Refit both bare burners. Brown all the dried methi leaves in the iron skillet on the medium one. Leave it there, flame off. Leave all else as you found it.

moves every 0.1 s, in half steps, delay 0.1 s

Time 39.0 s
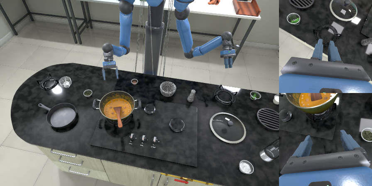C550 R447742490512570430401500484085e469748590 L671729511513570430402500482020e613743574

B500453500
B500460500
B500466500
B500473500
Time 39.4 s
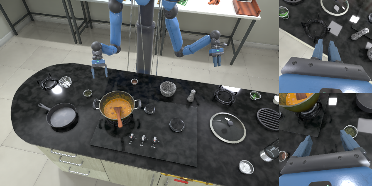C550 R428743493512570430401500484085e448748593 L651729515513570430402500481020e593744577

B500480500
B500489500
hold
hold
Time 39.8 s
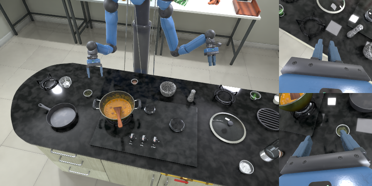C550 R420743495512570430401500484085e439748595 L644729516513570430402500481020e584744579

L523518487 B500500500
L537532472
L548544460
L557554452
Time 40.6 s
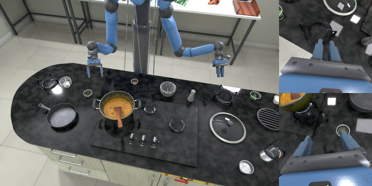C550 R421742494512570430401500484085e439748595 L664747501512571430402499482020e590740574

L551544461
L534530472
L517514486
L507504495
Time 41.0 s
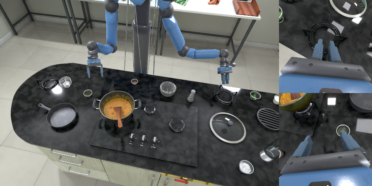C550 R421742494512570430401500484085e439748595 L674756493512571430402499482020e597735569

L503500501500500500500
hold
hold
L496518501
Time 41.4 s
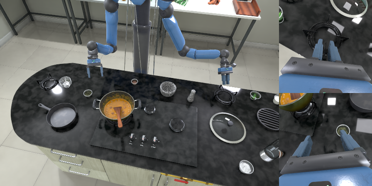C550 R421742494512570430401500484085e439748595 L674756493512571430402499482020e598735569

L491536501
L492542503
L497538502501502497500
L498534501
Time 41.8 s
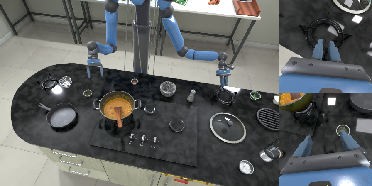C550 R421742494512570430401500484085e439748595 L673764493512571430402500482020e596736570

L500528500500500500500
L500516500
hold
hold
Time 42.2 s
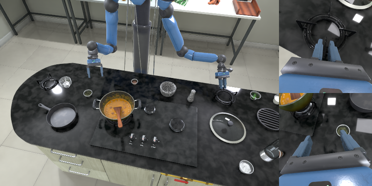C550 R421742494512570430401500484085e439748595 L673769493512571430402500483020e595737570

hold
L500500500500500500480
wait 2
L500498500
hold
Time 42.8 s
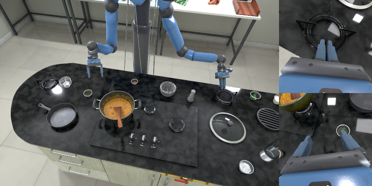C550 R421742494512570430401500484085e439748595 L673769493512571430402500483003e595737570

hold
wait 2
L500476500
L498450501
L495428496
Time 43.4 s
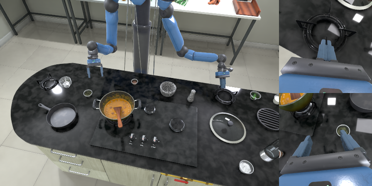C550 R421742494512570430401500484085e439748595 L673766493512571431402500483003e595737570

L484420491
L469414480
L451416468497502499500
L436428456497506499500
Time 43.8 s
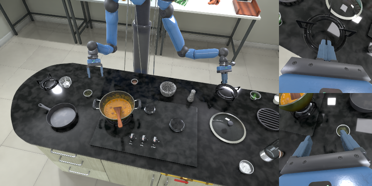C550 R421742494512570430401500484085e439748595 L668749490512571431402500483003e596735568

L424444450497508499500
L419454446497510499500
L416464444498512501500
L413470443498512501500
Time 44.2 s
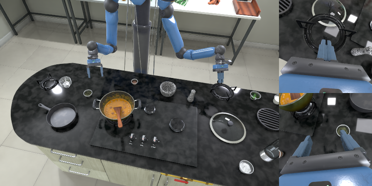C550 R421742494512570430401500484085e439748595 L649737477507571430400500490003e591736561

L413474443497512499500
L413482443497512499500
L412486442498512501500
L409488441498512501500
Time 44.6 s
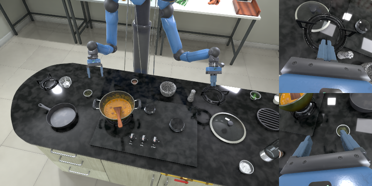C550 R421742494512570430401500484085e439748595 L632733466502571430400500498003e587736557

L410492443497512499500
L410498443497512499500
L413502443498512501500
L412504442498512501500
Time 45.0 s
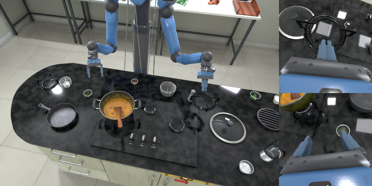C550 R421742494512570430401500484085e439748595 L610733451494571430400500508003e578735549

L412508442497512499500
L413514443497510499500
L414520445498510501500
L415528447498508501500
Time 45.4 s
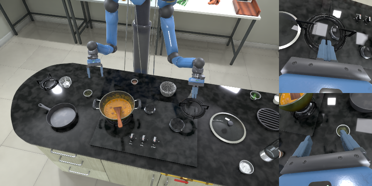C550 R421742494512570430401500484085e439748595 L593736440490571431401500515003e573734545

L422538449497508499500
L431554455
L442564462498502501500
L459558475
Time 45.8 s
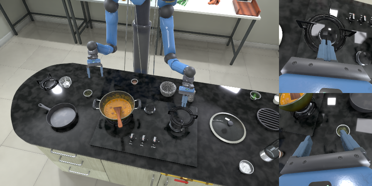C550 R421742494512570430401500484085e439748595 L577747429487571431402500519003e566734542

L475542485
L489522495
hold
hold
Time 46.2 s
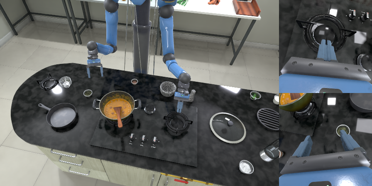C550 R421743494512570430401500484085e439748595 L572755426486571431402500520003e563734541

hold
L507510500496500501500
L511522498
L507530500
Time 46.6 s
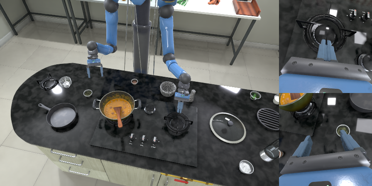C550 R421742494512570430401500484085e439748595 L573757426486570430402500520003e563734542

L503528501
L500526500
L498520501
L498518501
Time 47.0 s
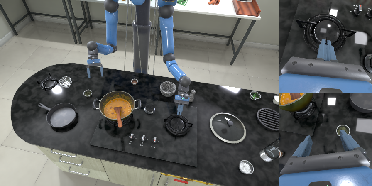C550 R421742494512570430401500484085e439748595 L573763425486570430402500520003e564735543

L499516503
hold
L501500502
L500498500
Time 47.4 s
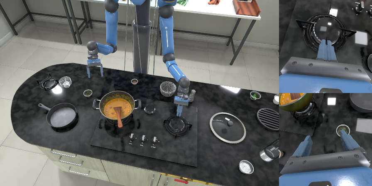C550 R421742494512570430401500484085e439748595 L573766425486570430402500520003e563735544

hold
hold
hold
L500500500498500501518
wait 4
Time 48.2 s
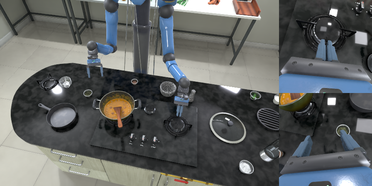C550 R421742494512570430401500484085e439748595 L573766425486570430402500520015e564735543

hold
hold
hold
L498476501500500500540
L499456498500500500540
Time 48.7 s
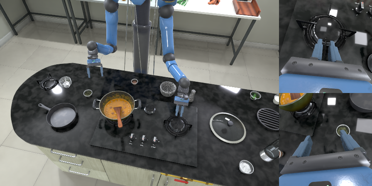C550 R421742494512570430401500484085e439748595 L573765425486570430402500519021e564735544

L497454478500500500540
L492468457500500500540
L489482442500500500540
L488496433500500500540
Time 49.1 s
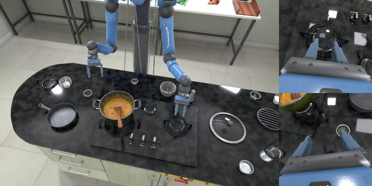C550 R421742495512570430401500484085e439748595 L572758419486570430402500520049e564732538

L487498431500500500538
L486500434
L489508445
L493518458
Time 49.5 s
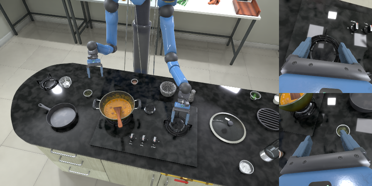C550 R421742494512570430401500484085e439748595 L569758403486570430402500520094e564717523

L495528479
L499532496
L501532502
L503528501
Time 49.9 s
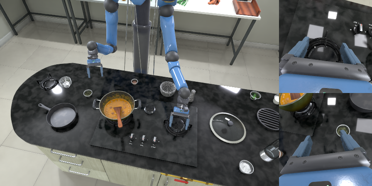C550 R421742494512570430401500484085e439748595 L569765400486570430402500520094e564713520

L503524501
L507516500
L509506499
L509502499
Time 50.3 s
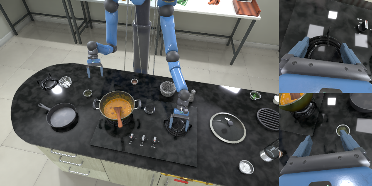C550 R421742494512570430401500484085e439748595 L570769400486570430402500520094e565712519

hold
L503498501
hold
hold
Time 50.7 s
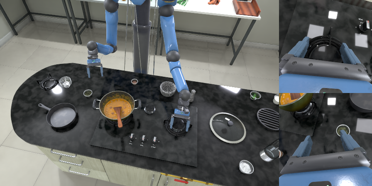C550 R421742494512570430401500484085e439748595 L571769400486570430402500520094e565711518

L494486502
L488470503
L489454502
L492442506
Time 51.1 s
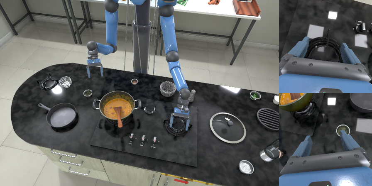C550 R421742494512570430401500484085e439748595 L569765400486570430402500520094e565713519

L483436521502504499500
L470442545503508498500
L456450564502510499500
L444462577502512499500
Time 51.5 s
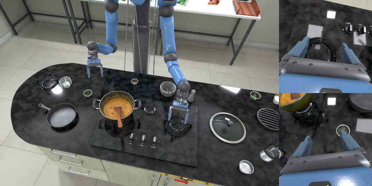C550 R421742494512570430401500484085e439748595 L564751407484571431403501523094e563719524

L436474583503516498500
L431480584503518498500
L430486582503518498500
L427492581506518498500
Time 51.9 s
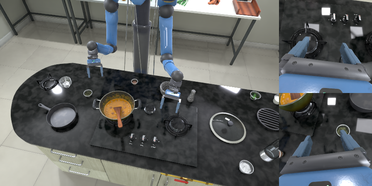C550 R421742494512570430401500484085e439748595 L551746425478572434406502534094e558731536

L424496581506520498500
L423498579503522498500
L422502578503524498500
L419504577506524498500
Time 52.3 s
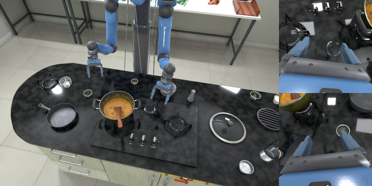C550 R421742494512570430401500484085e439748595 L534745442470575440412503547094e553738546

L418506575506526498500
L417506574503526498500
L413508572503526498500
L411508568505528497500
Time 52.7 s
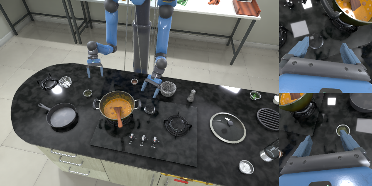C550 R421742494512570430401500484085e439748595 L517746458462577449422503563094e548742555

L410508564505530497500
L407508559505530497500
L405508553505530497500
L402506548505530497500
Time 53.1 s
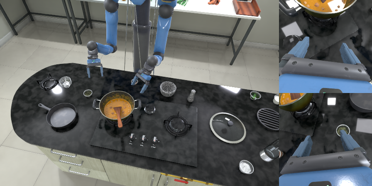C550 R421742494512570430401500484085e439748595 L496747472454580461438503578094e543744559

L401506539505528497500
L403506532505526497500
L421502523503522498500
L446500513502516499500
